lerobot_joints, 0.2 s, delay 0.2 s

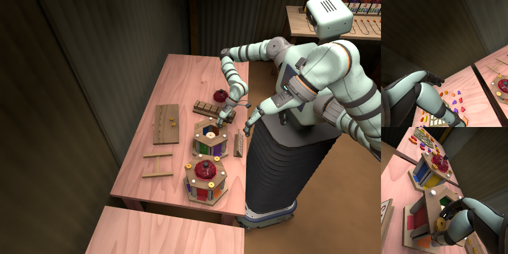R joints 43 54 -68 136 50 -90 94, 334 -111 1022, 0 -1 -100, 92 40 -1, 36, tips 12 15 105, 20 63 106, 6 63 105. L joints 119 86 -68 86 141 -123 72, 421 342 1529, 0 0 -100, -100 0 0, 81, tips 13 10 103, 18 -89 104, 3 -90 105. Torso joints 410. Base. Camera 685 683 1987, -13 -64 -76, -97 24 -3
{"right_j1.pos": 42.8, "right_j2.pos": 54.0, "right_j3.pos": -68.1, "right_j4.pos": 136.1, "right_j5.pos": 50.5, "right_j6.pos": -90.2, "right_j7.pos": 93.5, "right_grip.pos": 44, "right_thumb_x.pos": 12.5, "right_thumb_y.pos": 15.0, "right_thumb_z.pos": 104.6, "right_index_x.pos": 20.3, "right_index_y.pos": 62.8, "right_index_z.pos": 105.6, "right_middle_x.pos": 5.8, "right_middle_y.pos": 63.5, "right_middle_z.pos": 105.4, "left_j1.pos": 119.1, "left_j2.pos": 85.8, "left_j3.pos": -67.6, "left_j4.pos": 85.9, "left_j5.pos": 140.9, "left_j6.pos": -122.6, "left_j7.pos": 71.7, "left_grip.pos": 100, "left_thumb_x.pos": 12.7, "left_thumb_y.pos": 10.3, "left_thumb_z.pos": 103.3, "left_index_x.pos": 17.8, "left_index_y.pos": -89.0, "left_index_z.pos": 104.3, "left_middle_x.pos": 3.5, "left_middle_y.pos": -89.5, "left_middle_z.pos": 105.2, "t1.pos": 409.5, "forward.pos": 0.0, "left.pos": 0.0, "turn_left.pos": 0.0}

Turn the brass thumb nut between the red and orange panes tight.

{"right_j1.pos": 57.1, "right_j2.pos": 64.3, "right_j3.pos": -78.9, "right_j4.pos": 125.3, "right_j5.pos": 77.4, "right_j6.pos": -44.5, "right_j7.pos": 16.0, "right_grip.pos": 44, "right_thumb_x.pos": 12.6, "right_thumb_y.pos": 15.1, "right_thumb_z.pos": 104.6, "right_index_x.pos": 20.2, "right_index_y.pos": 62.9, "right_index_z.pos": 105.6, "right_middle_x.pos": 5.8, "right_middle_y.pos": 63.1, "right_middle_z.pos": 105.4, "left_j1.pos": 119.1, "left_j2.pos": 85.7, "left_j3.pos": -67.6, "left_j4.pos": 85.8, "left_j5.pos": 140.9, "left_j6.pos": -122.5, "left_j7.pos": 71.6, "left_grip.pos": 100, "left_thumb_x.pos": 12.7, "left_thumb_y.pos": 10.3, "left_thumb_z.pos": 103.3, "left_index_x.pos": 17.8, "left_index_y.pos": -89.0, "left_index_z.pos": 104.3, "left_middle_x.pos": 3.5, "left_middle_y.pos": -89.5, "left_middle_z.pos": 105.2, "t1.pos": 409.4, "forward.pos": -0.1, "left.pos": -0.2, "turn_left.pos": 0.0}
